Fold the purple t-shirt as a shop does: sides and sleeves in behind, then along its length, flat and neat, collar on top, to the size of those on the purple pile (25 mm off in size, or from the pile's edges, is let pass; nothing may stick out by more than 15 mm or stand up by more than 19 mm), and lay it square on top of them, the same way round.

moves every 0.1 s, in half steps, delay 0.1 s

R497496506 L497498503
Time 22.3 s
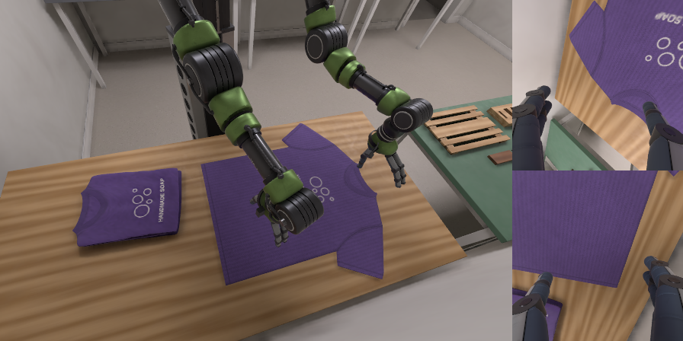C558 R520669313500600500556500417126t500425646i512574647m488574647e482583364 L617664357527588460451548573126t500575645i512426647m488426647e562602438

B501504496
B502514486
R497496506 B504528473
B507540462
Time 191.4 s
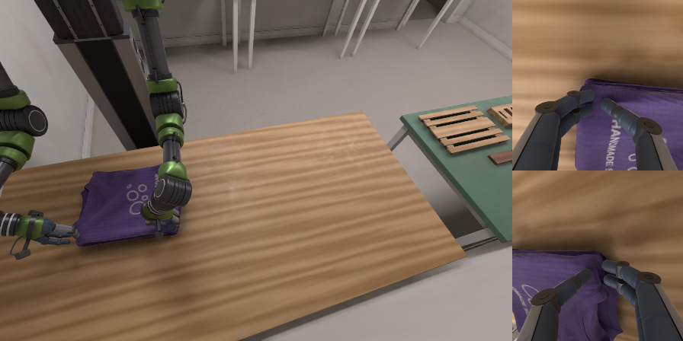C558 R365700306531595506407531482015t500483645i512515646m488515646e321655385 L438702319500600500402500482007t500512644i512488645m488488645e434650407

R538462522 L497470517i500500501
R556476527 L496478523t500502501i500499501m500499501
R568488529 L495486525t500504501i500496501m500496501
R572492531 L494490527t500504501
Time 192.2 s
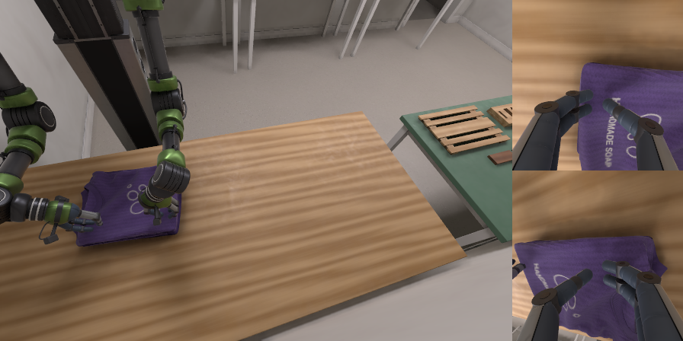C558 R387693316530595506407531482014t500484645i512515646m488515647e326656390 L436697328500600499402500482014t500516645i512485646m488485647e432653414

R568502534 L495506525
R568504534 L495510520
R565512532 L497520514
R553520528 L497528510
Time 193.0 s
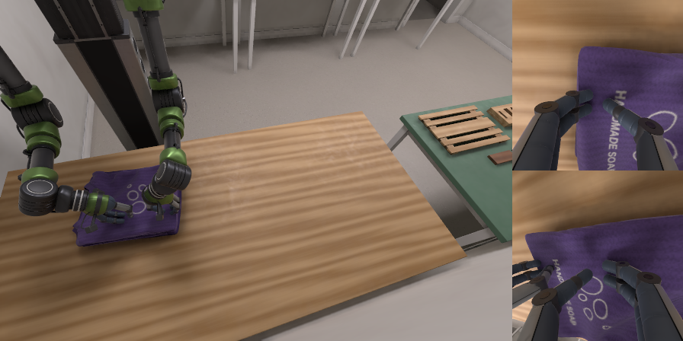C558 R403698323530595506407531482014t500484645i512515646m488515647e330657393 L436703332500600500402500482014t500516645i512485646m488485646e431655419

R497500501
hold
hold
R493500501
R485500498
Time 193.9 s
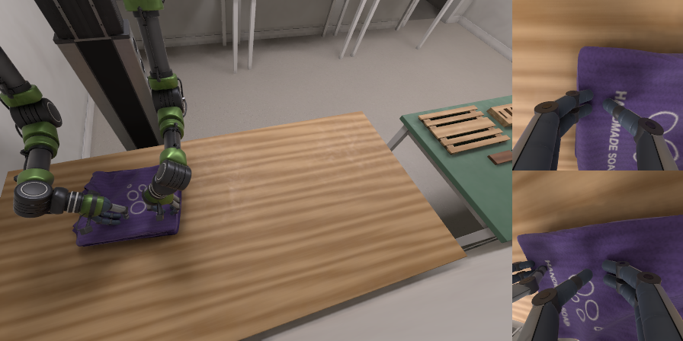C558 R399699322531595506407531482014t500484645i512515646m488515647e328657394 L436703332500600499402500482014t500516645i512485646m488485646e431655419

R457500494
R459500495
R458500493
R460500494
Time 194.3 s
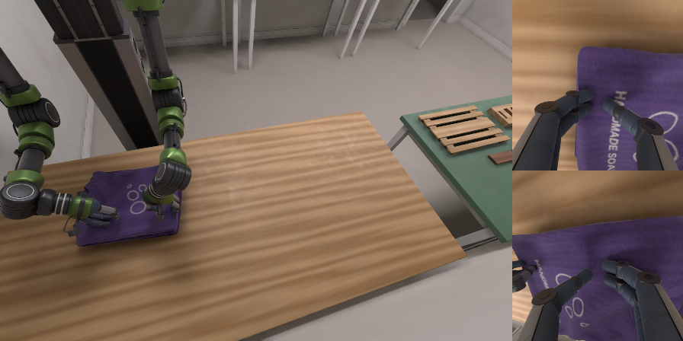C558 R392699321531595506407531482014t500484645i512515646m488515647e326658395 L436703332500600499402500482014t500516645i512485647m488485647e431655419

R458498493 Lt500501501m500499500
R460498494
R460498494
R459500495
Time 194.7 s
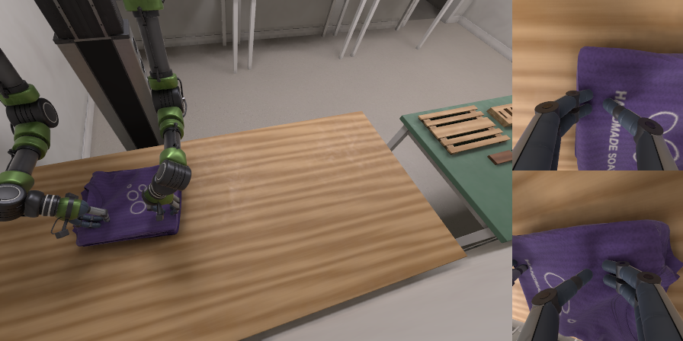C558 R383699319531595506407531482014t500484645i512515646m488515647e324658395 L436703332500600499402500482014t500516646i512485647m488485647e431655419

R459504495
R460506494
R460508494
R460510494m500501500
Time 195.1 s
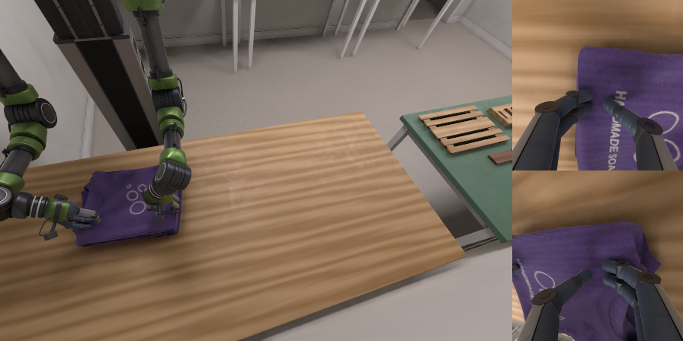C558 R376700318531595506407531482013t500484645i512515646m488514647e322658395 L436703332500600499402500482014t500516646i512485647m488485647e431655419

R460512494 Lt500500499
R460510494m500502500 Li500499500
R460508494
R460506494i500501501
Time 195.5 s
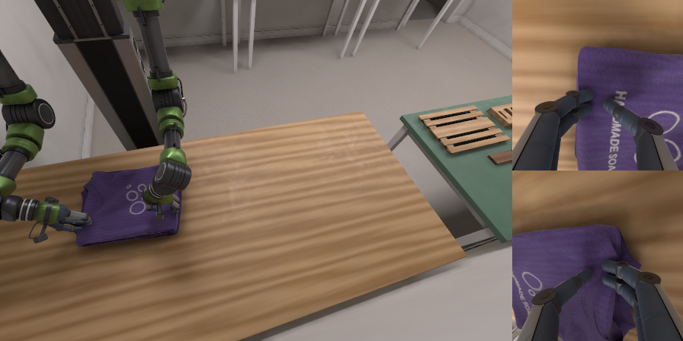C558 R369702317531595506407531482013t500484645i512515646m488514646e320658395 L436703332500600499402500482014t500516645i512485647m488485647e431655419

R460504494m500502501
R459504495m500502501
R466502495m500501500 Lt500500501
R474500497m500499500
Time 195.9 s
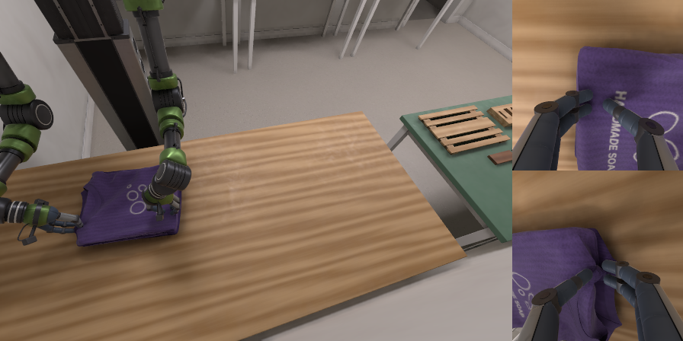C558 R361703315531595506407531482014t500484645i512515647m488516647e319658395 L436703332500600499402500482014t500516645i512485647m488485647e431655419

Rm500499500
Lm500499500
R499498502
hold
Lt500501500
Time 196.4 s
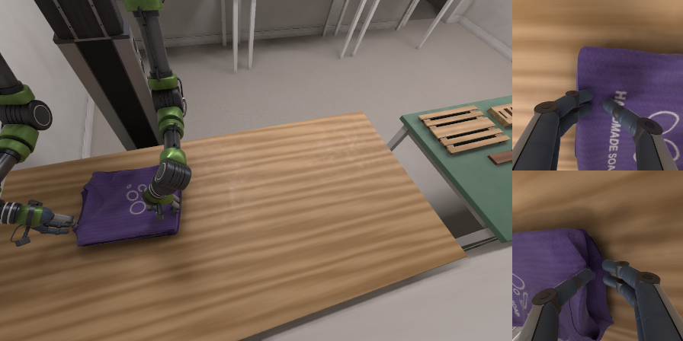C558 R359703315531595506407531482014t500484645i512515647m488515647e319658395 L436703332500600499402500482014t500516646i512485647m488485646e431655419

Rt500496500i500504500m500504500
R501492503500500504500t500490500i500508500m500508500 L501494503
R500482504499500506500 L501486503i500500501
R499472506498500512500t500495500 L500476504i500500501
R500464509496500516500t500499500 L498470508i500501500
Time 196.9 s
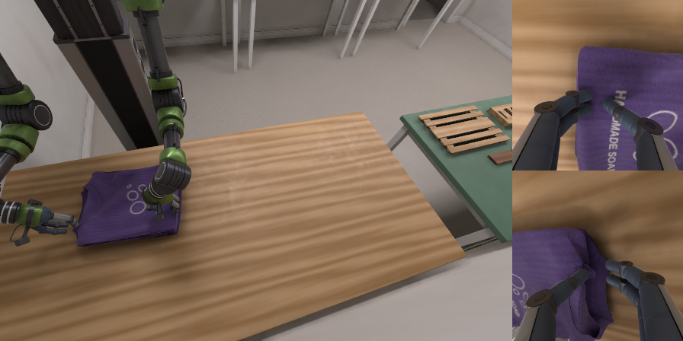C558 R359701315528596505406529482029t500476645i512522647m488522647e319658395 L436702332500600500402500482015t500516646i512485647m488485646e431655419

R506468515496500519500 L496472519i500500499m500501500
R511476522496500519500 L495476529
R518484529496500519500 L494486536
R524488532496500519500 L493492537
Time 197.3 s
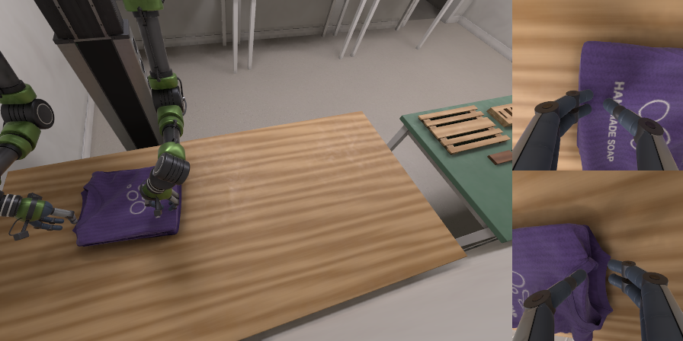C558 R359697317518598503404518481031t500475645i512523647m488523647e320658396 L435697335500600499402500482015t500517646i512485646m488485646e430656421

R526492531497500517500 L492498539
R528496532497500514500 L492502539
R525502533499500511500 L494506536
R523510533499500506500 L495512529
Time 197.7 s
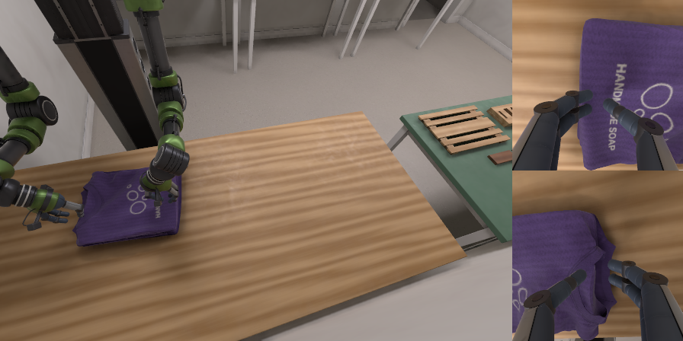C558 R364695322507600501402507481031t500475645i512523647m488523647e321659400 L434697341500600499402500482014t500517646i512485646m488485646e429658427

R515520527500500504500 L495520520
R509528521 L498528512
R503526511 L499528506
R501522507 L498524503
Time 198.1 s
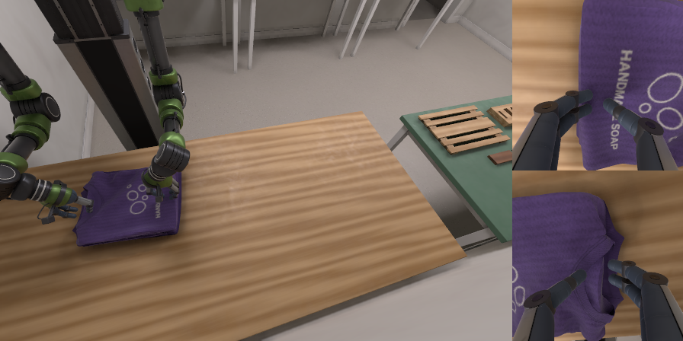C558 R367698327503600501402504481031t500475645i512523647m488523647e321660404 L433700345500600499402500482014t500517646i512485646m488485646e428659431

L499514502
R499506502
hold
R499500502
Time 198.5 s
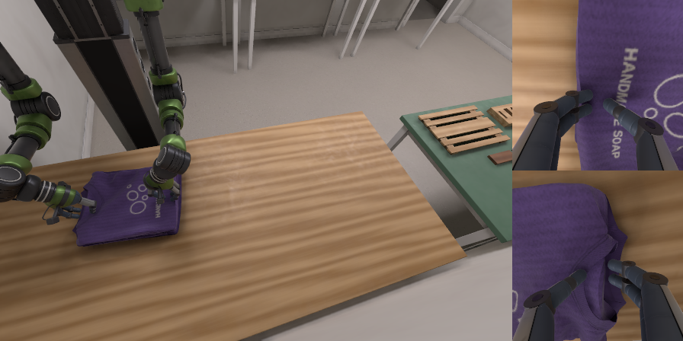C558 R367701328503600501402504481031t500475645i512523647m488523647e321660405 L433703346500600499402500482014t500517646i512485646m488486646e427659432

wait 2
R501500503499500502500 L499500502
R501500503497500505500 L499502502
R501502503497500510500 L499504502
R501502503498500512500 L499504502
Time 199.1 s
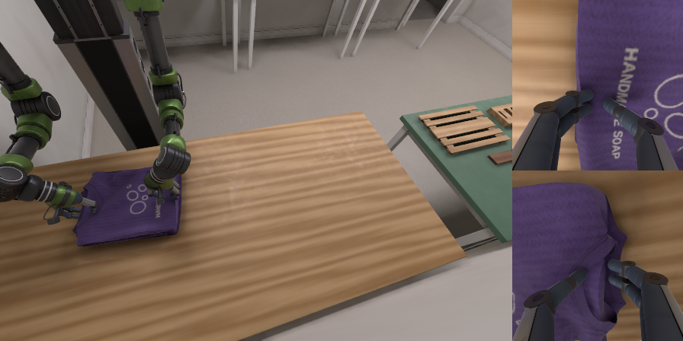C558 R367702328502600500402502481031t500475645i512523647m488523647e321660405 L433704346500600499402500482014t500517646i512485646m488486646e427659432

R502502501499500511500 L499504502
R502502501498500508500 L499504502i500500501
Rt500501500 Lt500499500m500499501
R499500502
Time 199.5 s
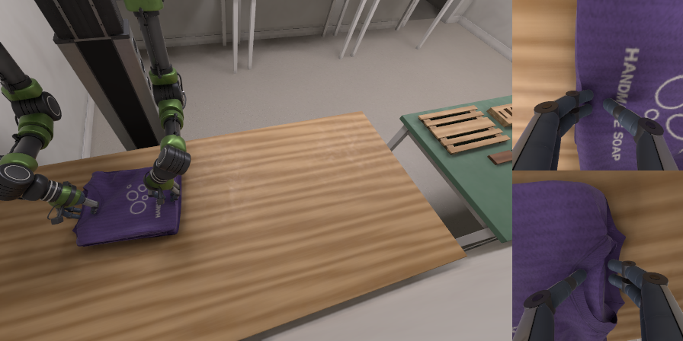C558 R367702328495600499402495481031t500475645i512523647m488523647e322660404 L433704346500600499402500482014t500516646i512486646m488486646e427659432

hold
Lm500498500
hold
Li500499500
R503500504
R507500504 Li500498501
R511500504 Li500498501
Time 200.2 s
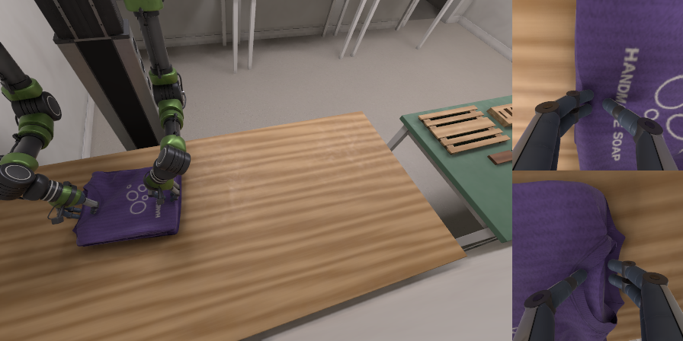C558 R367702328495600499402495481030t500476645i512523647m488523647e322660405 L433704346500600499402500482013t500516646i512486646m488485646e427659432

R514500503 Lt500501500m500498501
R516500504 Lt500501499
R518498505
R519498506
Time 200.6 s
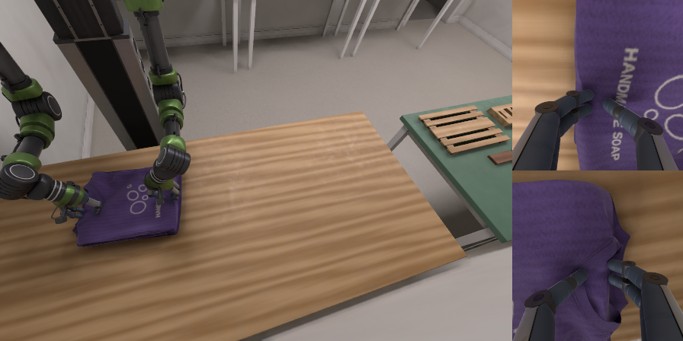C558 R370703328495600499402495481030t500477645i512523647m488523647e322660404 L433704346500600499402500482014t500516645i512485647m488485646e427659432

R518498505
R516500504
R512500502t500499500 Lt500500501
hold
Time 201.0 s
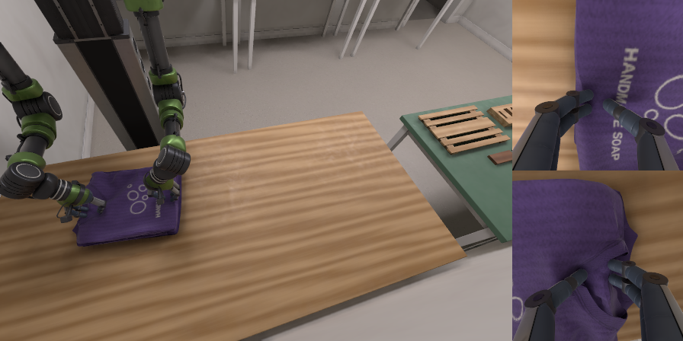C558 R373703329495600499402495481030t500477645i512523647m488523647e323659404 L433704346500600499402500482014t500516645i512485647m488485646e427659432

hold
Li500498500m500498501
hold
hold
Li500498501
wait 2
R499498502501500494500 Lt500501501i500498501
R497500501502500488500 Lm500498502
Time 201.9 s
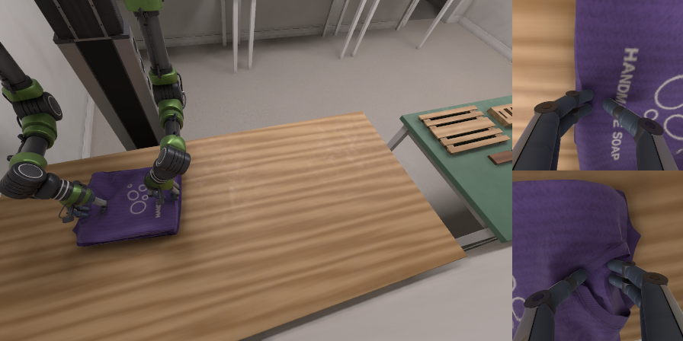C558 R374703329495600499402495481030t500476645i512523647m488523647e323659404 L433704346500600499402500482014t500516645i512485646m488485646e427659432

R496502500506500478500
R495504502507500472500
R493504501507500467500 Lm500498501
R490504501505500466500 Lt500501500
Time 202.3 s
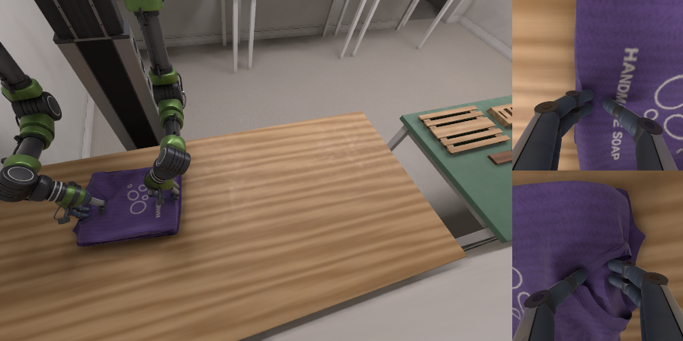C558 R373703329507600502402507481030t500476645i512523647m488523647e322660405 L433704346500600499402500482014t500516646i512485647m488485647e427659432

R491502500504500472500
R493500501503500479500
R497500501502500488500 Lt500501500m500497500
Ri500501500 L502502501
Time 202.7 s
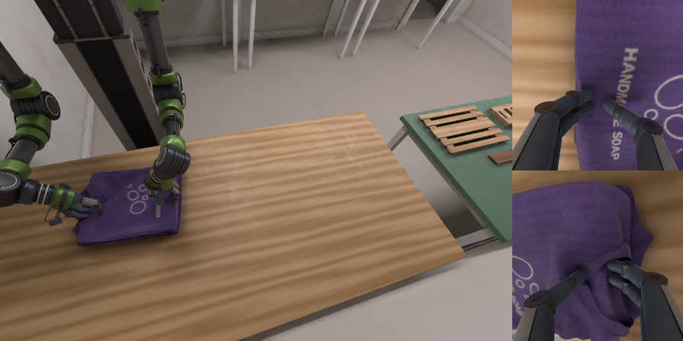C558 R372703329525597504405525482030t500476645i512522647m488523647e320660406 L433704346500600499402500482014t500516646i512485647m488485647e427659432

hold
hold
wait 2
R499500502495500497500i500502500
R498500503490500494500
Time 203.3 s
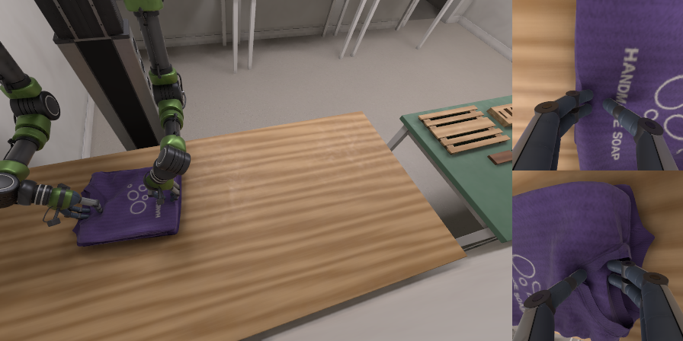C558 R372703329527596505406528482030t500476645i512522646m488523647e320660406 L433704346500600499402500482014t500516646i512485647m488485647e427659432

R496500507481500489500
R495500509476500486500
R494500506476498486500i500502501 L501502503
R495500504481498489500
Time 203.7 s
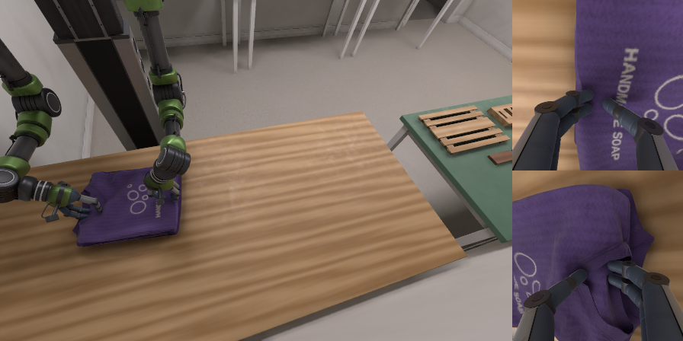C558 R372703329532595495407531479030t500476645i512523646m488522646e318660412 L433704346500600500402500482014t500516646i512485647m488485646e427659432

R495500502488500493500i500500501
R495502502i500499500m500502501
R491502500m500503501 Li500497501
R488500500m500504501
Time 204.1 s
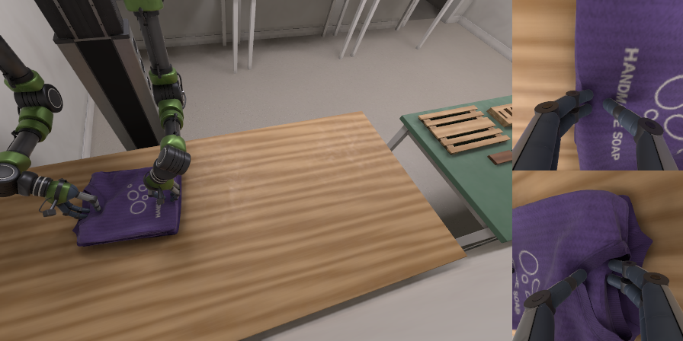C558 R371703329537592487409533476029t500476645i512523647m488520646e317660417 L433704346500600499402500482014t500516646i512485647m488485646e427659432

R485500498m500505501
R485500498
R488500498m500505501
R491500500 Lm500497501
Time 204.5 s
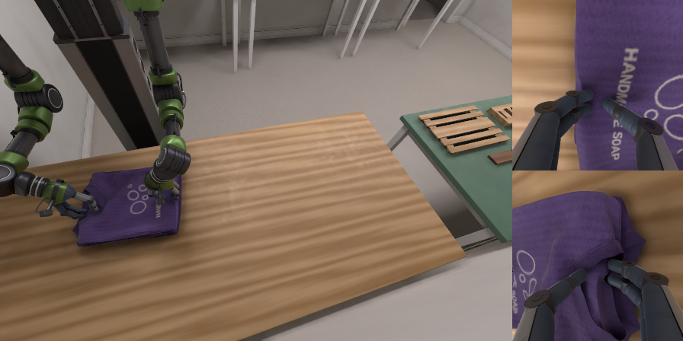C558 R368703329537592487409534475030t500476645i512523647m488522646e317660417 L433704346500600499402500482014t500516646i512485647m488485646e427659432

Lt500500499
hold
Rm500504501
hold
Lt500500501
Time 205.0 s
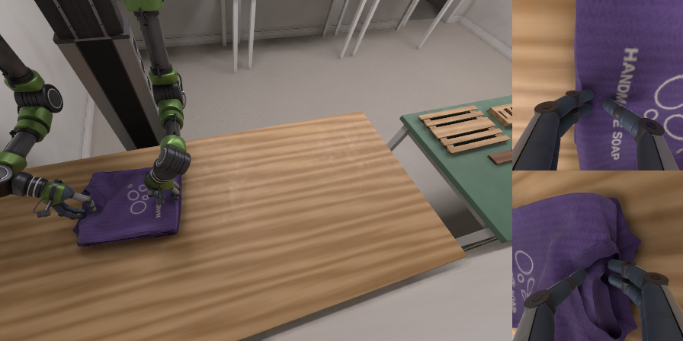C558 R367703329537592487409533475030t500476645i512523647m488523646e317660417 L433704346500600499402500482014t500516645i512485647m488485647e427659432

Rm500504501
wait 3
R495490497504500500500t500504500i500496500m500499501
R490478494511500501500t500505500i500495500m500496500 Lt500501500
R492458498519500506500i500495500m500495500
R502448505526500510500t500505500i500495500m500494500
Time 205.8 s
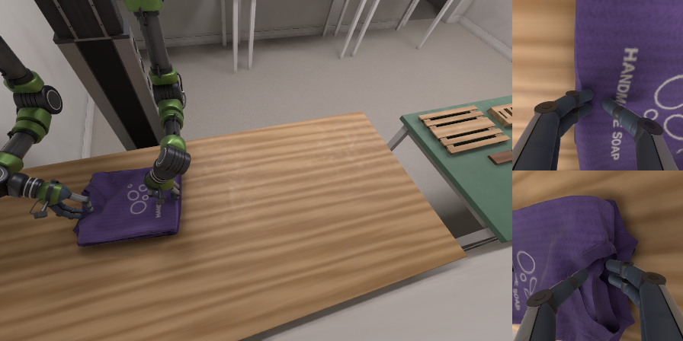C558 R366700328536593493409534478023t500480645i512519647m488521647e318660414 L433704346500600499402500482014t500516645i512485647m488485647e427659432

R521452516526500510500t500504500i500496500m500495500 Li500498501
R541466525520500509500t500503499i500497499m500497499
R557480525t500510496i500492497m500492497 Lm500498501
R565486518505500503500t500503499i500497499m500497499
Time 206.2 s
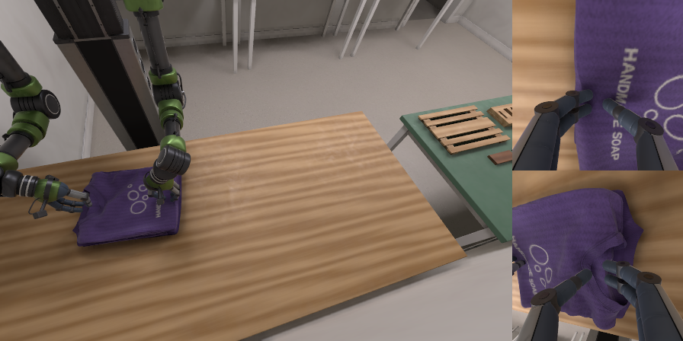C558 R372693332530595505407531482012t500485644i512514646m488515646e319660409 L433704346500600499402500482014t500516645i512485647m488485647e427659432

R567492512t500506498i500495499m500494499
R569494509t500495503i500503502m500502502 Lt500501501
R569498509
R569500509t500495502m500503501
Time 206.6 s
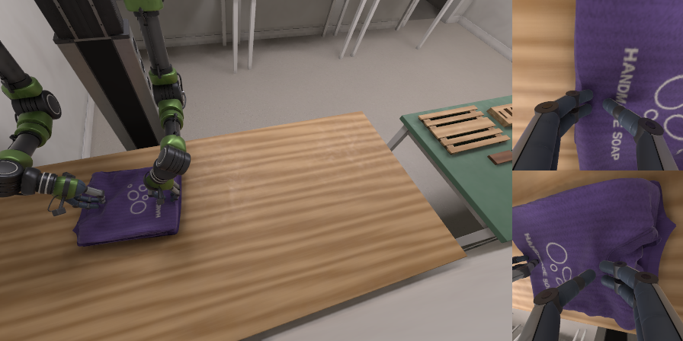C558 R384692333530595506406530482011t500486645i512513646m488513646e321660406 L433704346500600499402500482014t500516646i512485647m488485647e427659432

R569502509
R568506510i500501500
R562514512 Lt500501500
R553524511
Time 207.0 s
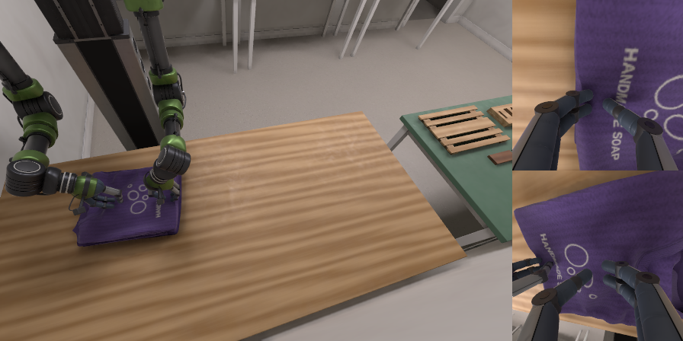C558 R395693335530595506406530482014t500484645i512514647m488515647e323659404 L433704346500600499402500482014t500516646i512485647m488485647e427659432

R533530507
R510532503
R493524501
R485514498
